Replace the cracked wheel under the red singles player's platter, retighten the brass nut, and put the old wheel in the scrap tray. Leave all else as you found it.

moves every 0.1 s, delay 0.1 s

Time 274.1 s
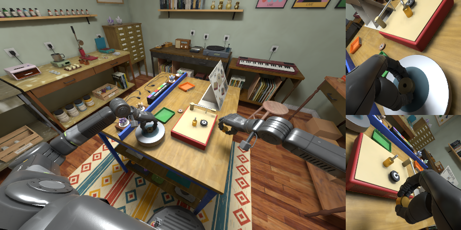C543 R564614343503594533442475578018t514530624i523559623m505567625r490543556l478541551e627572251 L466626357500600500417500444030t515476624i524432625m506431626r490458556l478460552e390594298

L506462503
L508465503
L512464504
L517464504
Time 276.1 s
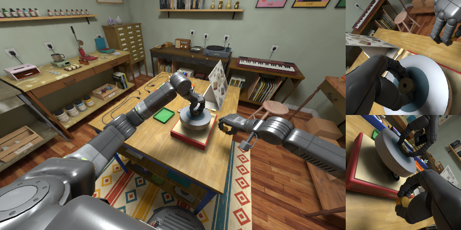C543 R564614343503594533443474578018t514530624i523559623m505567625r490543556l478541551e626572251 L530606367500600499417499444030t515476624i524432625m506431626r490458556l478459551e446593329

Rt499511497 L500502502
hold
hold
L501500501
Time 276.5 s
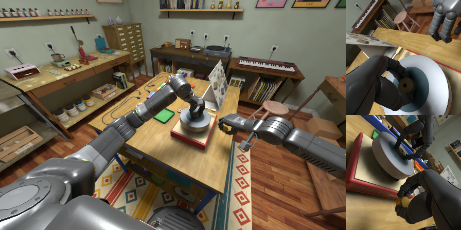C543 R564614343503594533443474578018t514530624i523559623m505567625r490543556l478541551e626572251 L530609367500600500417500444030t515476624i524432625m506431626r490458556l478459551e446594329

L501503501
L501505501
L501506502
L501506502
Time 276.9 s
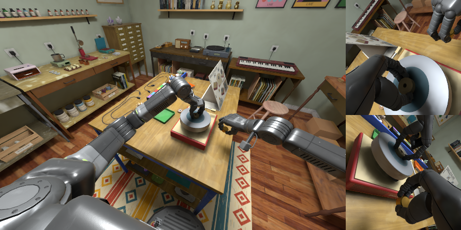C543 R564614343503594533443474578018t514530624i523559623m505567625r490543556l478541551e626572251 L530610366500600500417500444030t515476624i524432625m506431626r490458556l478459551e446595328

L501506502
L500506501
L500506502
L500506502
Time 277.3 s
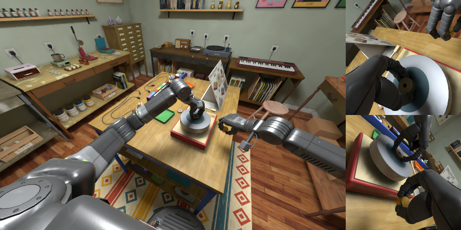C543 R564614343503594533443474578018t514530624i523559623m505567625r490543556l478541551e626572251 L530612367500600500417500444030t515476624i524432625m506431626r490458556l478459551e446596328

L501506502
L501506501
L501506502
L500506502
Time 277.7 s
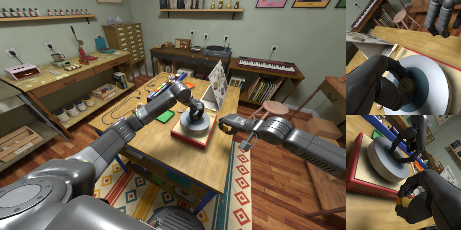C543 R564614343503594533443474578018t514530624i523559623m505567625r490543556l478541551e626572251 L530615366500600500417500444030t515476624i524432625m506431626r490458556l478459551e445597327

L500506502
L500506501
L500505502
L500504502
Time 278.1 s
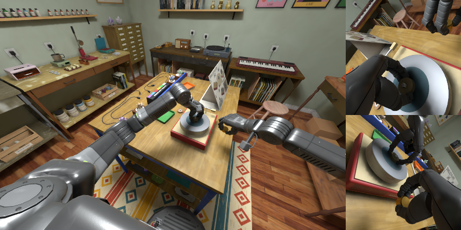C543 R564614343503594533443474578018t514530624i523559623m505567625r490543556l478541551e626572251 L530617366500600499417500444030t515476624i524432625m506431626r490458556l478459551e445598327

hold
hold
L500500502
hold
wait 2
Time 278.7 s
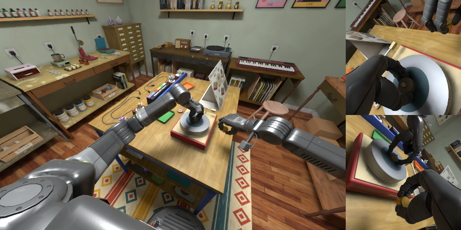C543 R564614343503594533443474578018t514530624i523559623m505567625r490543556l478541551e626572251 L530617366500600500417500444030t515476624i524432625m506431625r490458556l478459551e445598326

Li497513496m500513495r500499500
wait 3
L500502502t501482496i499509498m500509497
Lt500495499i500503499m500503499
Lt500501500i500499500m500499500
Lt500501500i500499500m500499500
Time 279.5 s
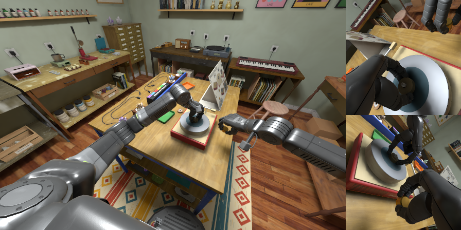C543 R564614343503594533443474578018t514530624i523559623m505567625r490543556l478541551e626572251 L530617367500600500417500444031t515477624i524431625m506430626r490457556l478459551e445598327

Lt500502500i500498500m500498500
Lt500502500i500498500m500498500
Lt500505500i500495500m500495500r500501502l500501501
Lt500504500m500495500r500503503l500501503
Lm500495500r500503505
Lr500501506l501501505
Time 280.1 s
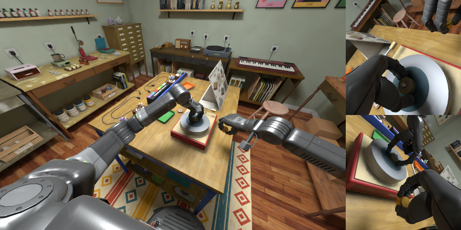C543 R564614343503594533443474578018t514530624i523559623m505567625r490543556l478541551e626572251 L530617367500600500417500444042t515482625i524425626m506425626r490458558l478459552e445598327

R500501503 L500500502
R496499505499497499500 L501494502m500500499r500500502l500500503
R490496509498493499500 L501486503r500500502l500500502
R482493515497489498500 L500478504501500500500t500499500m500502500r500500502
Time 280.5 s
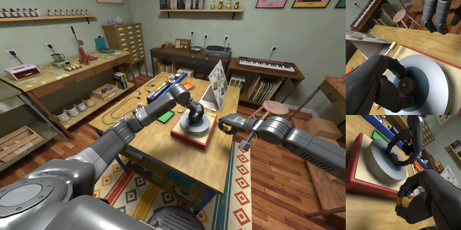C543 R563614344503594533442475577018t514530624i523559623m505567625r490543556l478541551e626572252 L530616367500600500417500444044t515483624i524424626m506422625r490460563l478460557e445598327

R477492520496485497500 L496476508502499499500r500500502
R473490523494483497500 L488484519506498497500l501500501
R472489524493482497500 L480496530510497495500r500500501
R471488524493482497500 L474509538513496493500
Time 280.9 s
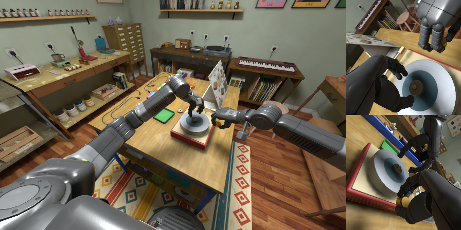C543 R555611350500596528427481566018t514530624i523559623m505567625r490543556l478541551e620568263 L528608370502600504418504443043t515482624i524424626m506424625r490460566l478461559e444594329

R472489523492482497500 L472515541514496493500
R472488524491483497500 L471518543513496494500
R474489523491484497500 L472518543512496495500
R475490523491484498500 L472519545510495496500
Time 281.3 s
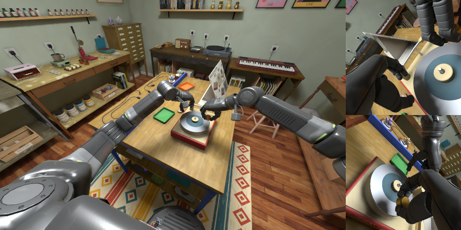C543 R543605358498599517413490548018t514530624i523559623m505567625r490543556l478541551e607565278 L518612385510597522422521441043t515482624i524424626m506424625r490460566l479460559e434598325

R477493523490485498500 L472519545509495497500
R481502520492488498500 L473518544506495497500
R487512517494491498500 L473518544505495498500
R495518511 L475517542504495499500
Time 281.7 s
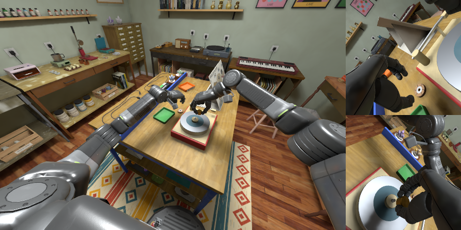C543 R533603365499600503404498529018t514530624i523559623m505567625r490543556l478541551e587563291 L507618403513593534427532440043t515482624i524424626m506424625r490460566l479460559e430600323

R500518507499499499500 L480514537503495500500
R503512505 L486511528502496500500
R503506504500500500500 L491508520
L495505511501499500500
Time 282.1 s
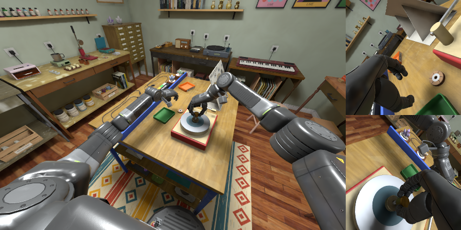C543 R531609366500600500403500525018t514530624i523559623m505567625r490543556l478541551e581565294 L498623417512592538431535436043t515482624i524424626m506424625r490460566l479460559e432598324

hold
R501501504
hold
hold
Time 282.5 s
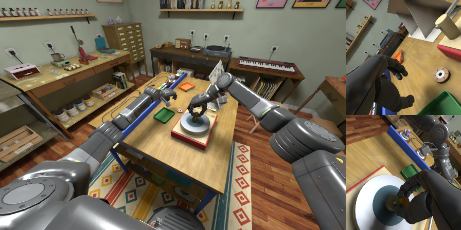C543 R531609366500600501403500525018t514530624i523559623m505567625r490543556l478541551e581565294 L496624419511591539432536436043t515482624i524424626m506424625r490460566l479460559e433598325

R501502503
R500503501e514497496
R501504500e516496495
R501504500
R501505501 L502502503
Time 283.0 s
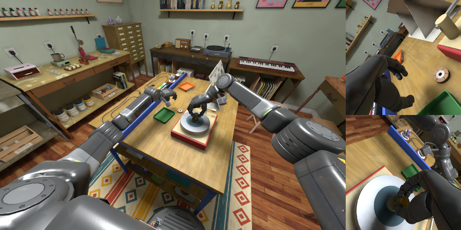C543 R531609365500600501403500525018t514530624i523559623m505567625r490543556l478541551e582565293 L496624419511591539432536436043t515482624i524424626m506424625r490460566l479460559e433598325

R501506502
R501507503
R501507504
R501506504
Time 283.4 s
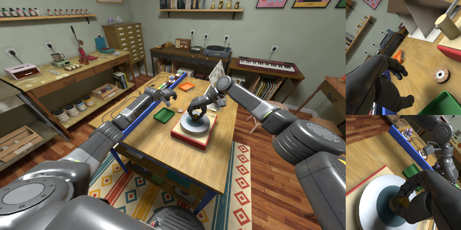C543 R531611365500600500403500525018t515530624i523560623m505567625r490543556l478541551e582566293 L496624420511591539432536436043t515482624i524424626m506424625r490460566l479460559e433598325

R502506504
R502506504
R502501505
Rt497511497m501491497
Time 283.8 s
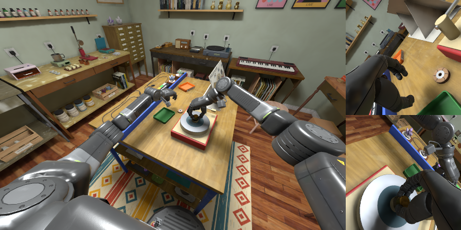C543 R531612365500600501403500525018t515530624i523560623m505566624r490543556l478541551e583566293 L496624420511591539432536436043t515482624i524424626m506424625r490460566l479460559e433598325

R502501505
hold
hold
hold
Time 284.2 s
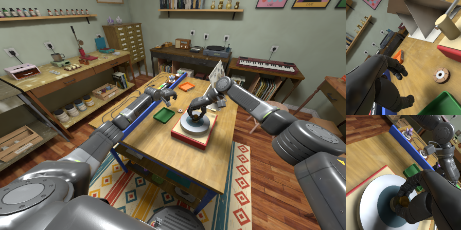C543 R531612365500600501403500525018t514530624i523560624m507567625r490543556l478541551e582566293 L496624420511591539432536436043t515482624i524424626m506424625r490460566l479460559e433598325

R502501504499518500500e528491489
R502502504499536500500e540484484
R503502503500544500500
R503502503501543501500
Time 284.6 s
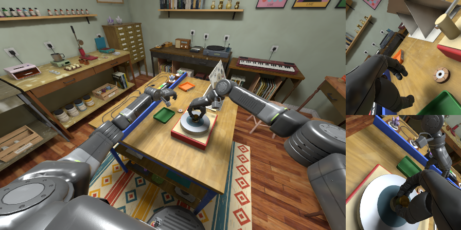C543 R531612365501600499415501553018t514530624i523560624m507567625r490543556l478541551e588564291 L496624420511591539432536436043t515482624i524424626m506424625r490460566l479460559e433598325

R504502504501541501500
R504502503500541501500e512481494
R504502503500543500500t500510497e504496498
R505502503500545500500e496510502
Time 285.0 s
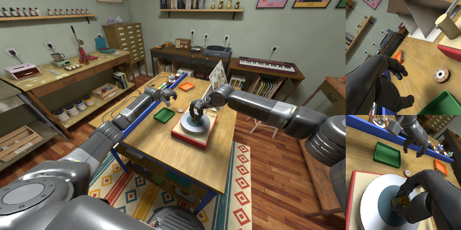C543 R530612365499600500456500590018t513532623i523560624m507569625r490543556l478541551e595557288 L497624420511591539432536436043t515482624i524424626m506424625r490460566l479460559e433597325

R505502503500551499500e485509507
R505502502499557499500e474500512
R505502501499560499500e463495516
R505502501500562499500e454495517
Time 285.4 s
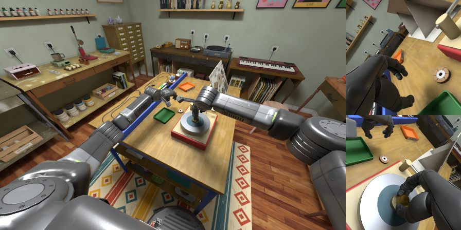C543 R530612365499600500523500597018t515533623i524562624m507569625r490543556l478541551e588561291 L497625419511591539432536436043t515482624i524424626m506424625r490460566l479460559e434597324

R505502500500563499500e446498516
R505502499499563499500t499507498i499495499e439501514 L502501501
R504503498499548499500t499504499i499497499m499495498e452501508
R503503497499524499500t498500500i500499500m500501500
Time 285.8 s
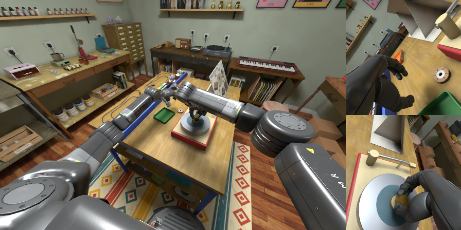C543 R531612366499600501588500548019t518532624i524563625m507568625r490543556l478541551e567561297 L497625419511591539432536436043t515482624i524424626m506424625r490460566l479460559e434598324

R502503496499493499500t497499500i500501500m500502501
R503503497499464500500t496498500i499501500m500502501
R504504498499446500500t497498500i499501500m500502500
R503504499499440500500i499499499m500502499e562494484
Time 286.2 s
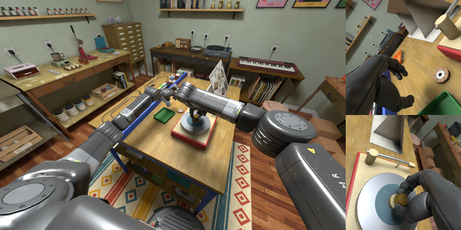C543 R531612365500600501576500565024t517530624i525568625m507571626r490543556l478541551e567561297 L497624419511591539432536436043t515482624i524424626m506424625r490460566l479460559e433598324

R501504500499440500500t499499500m500501500e556494481
R500503500499439500500m500498500e551496479
R500503500500442500500i499497499e541497481
R500502501500448501500i499496499
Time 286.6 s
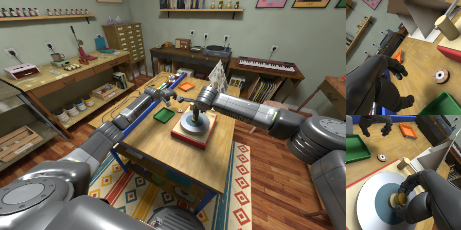C543 R531612365501600500505500600026t516529624i524569625m507571625r490543556l478541551e588561291 L496624419511591539432536436043t515482624i524424626m506424625r490460566l479460559e433597325

R501502501500452501500e520498489
R502502501500455501500
R502501502500457501500i500497500
R502502503500458501500
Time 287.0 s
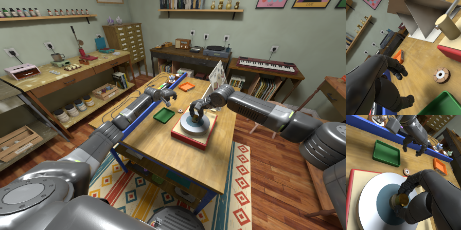C543 R531613365500600500444500583025t516529624i524567624m507570625r490543556l478541551e594562288 L496624420511591539432536436043t515482624i524424626m506424625r490460566l479460559e433598325

R502501503500456500500
R502502504500454499500
R502501505500462500500t499502501i500502501m499499500r500497510l501498509
R502501505501479500500t500503499i500501500m499497499l501498508
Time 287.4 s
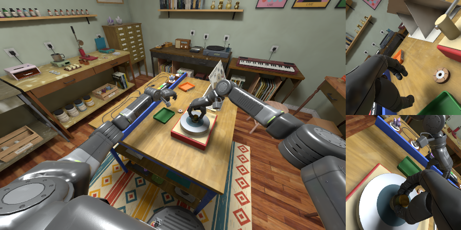C543 R531613365500600500407500537024t516528624i524565624m507570625r490543556l478541551e587568291 L496624420511591539432536436043t515482624i524424626m506424625r490460566l479460559e433598325

R503501504501501500500t500508498i499498500m499495499r500499505l500499504
R503502503500524500500t500513496i499495499m500494498r500500497l500500498
R502502502500540500500t500510497i499496499m500496499r500500497e543488483
R501501502500544500500t500510497i500496499m500495498r500500497l501501498
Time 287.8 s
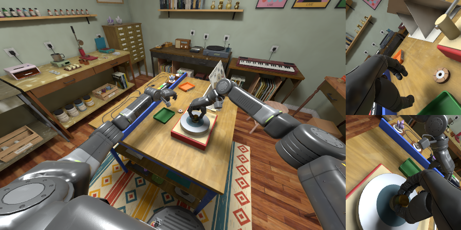C543 R531613365500600500411500546020t516530624i523564625m506567625r490540562l478539556e585568291 L496624419511591539432536436043t515482624i524424626m506424625r490460566l479460559e433598325

R501502502500543500500t500510497i500495499m500493498r500500497l501501498
R501502502500542500500t500510498l501501498e516483492
R502501502500543500500r500501497l500500498
R502502501500544500500t500510497l500500498
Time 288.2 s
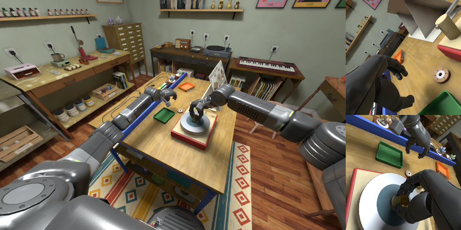C543 R531613365500600500451500587020t516531624i524564625m506568625r490540559l479540554e594562288 L496624420511591539432536436043t515482624i524424626m506424625r490460566l479460559e433598325

R502502501500547500500m499491497r500501498l500500498
R502502501500552500500e478489512
R502502502499558500500
R503502501499561500500t500508498i498493498r499501499l500501499
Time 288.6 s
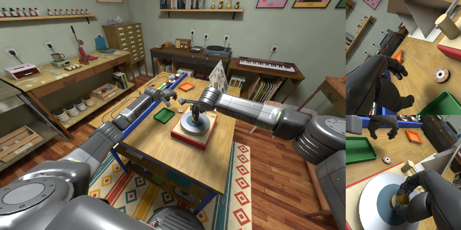C543 R530613365499600501515500599019t517533623i524565625m506569625r490542557l479540552e590559290 L497625419511591539432536436043t515482624i524424626m506424625r490460566l479460559e433598324

R503502501499562499500e448497517
R503502500499562499500
R502502499498555499500
R501502498498534499500t496510497m500493498r500501500
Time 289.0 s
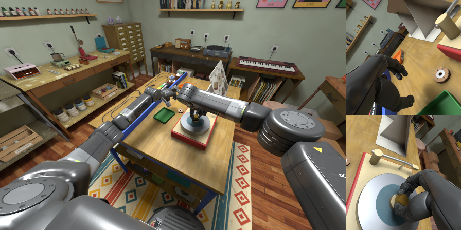C543 R531612366499600502583500555020t519532624i523565625m506567625r490542556l478541551e570559297 L497624419511591539432536436043t515482624i524424626m506424625r490460566l479460559e433598324

hold
hold
hold
R501502499t495509497i499494498m500494498
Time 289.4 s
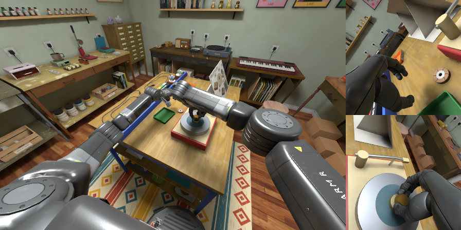C543 R531612366500600501592499538020t519532624i524565625m506567625r490543556l478541551e560561298 L497624419511591539432536436043t515482624i524424626m506424625r490460566l479460559e433598324

R501502500498496500500t498504499i500497499m500497499
R502502500498477500500t500499500i500501500m500501500e529493497
R502502499499455500500
R503502499499442501500t500498500i500502500m500501500e565490487
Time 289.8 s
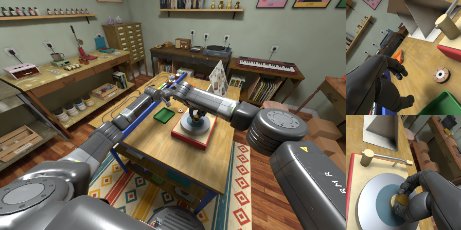C543 R531612366501600501583499555022t520530624i524566625m506568625r490543556l478541551e563560298 L497624419511591539432536436043t515482624i524424626m506424625r490460566l479460559e433598324

R503502500499439501500t499498500i500502500m500502500
R502502501499439500500t499497500i500502500m500503500
R501502501499440500500m500501500e545498481
R501502501499445500500m500499500e534493484
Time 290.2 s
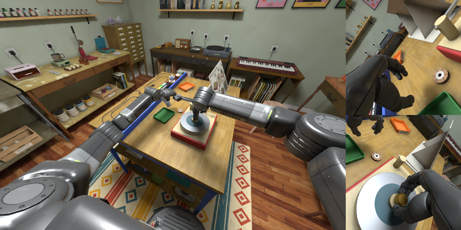C543 R531613366500600500516500599027t520528624i524569625m506571625r490543556l478541551e585559293 L497624419511591539432536436043t515482624i524424626m506424625r490460566l479460559e433598325

R502501502500452501500t498498500r500498503l500500502
R502501503500456501500t497497500r500497504l500499503
R502501503500457501500
R502501503500458501500t499499500r500500502
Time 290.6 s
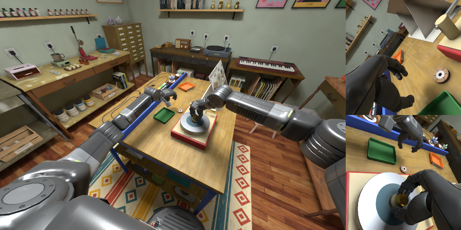C543 R531613366500600500453500588029t518525624i524569625m506570625r490540559l478541553e594560288 L496624420511591539432536436043t515482624i524424626m506424625r490460566l479460559e433598325

R502501503500457500500l501500502
R502501504500456500500t499500500r500500502
R502501505501454500500t498500500i500499500m500499500r500500506l501499505
R501501505501467500500t498504500i500495500m500495500
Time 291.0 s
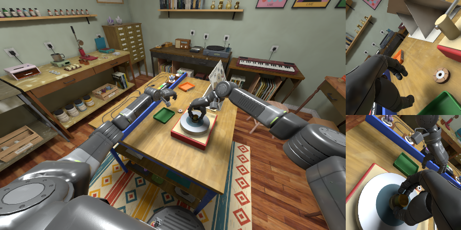C543 R531612366500600499411500546030t517525624i524569625m506569625r490540562l479540555e589567290 L496624420511591539432536436043t515482624i524424626m506424625r490460566l479460559e433598325

Rr500500503
R503502504500509499500t500501500i500495500m500495500e520494493
R503502503500529500500t500503500i499500500m500500499e539491485
R503502502500541500500t500508498i499499499m500498498r500500498l500500498
